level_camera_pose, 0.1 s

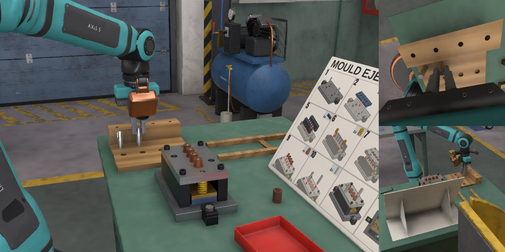R -139 370 1016, -1 100 0, 96 1 29, 13. Camera 431, 0 34 94, 100 1 0
R465592504499600500596501529013

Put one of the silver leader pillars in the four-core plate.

R466585503500600500596501529000
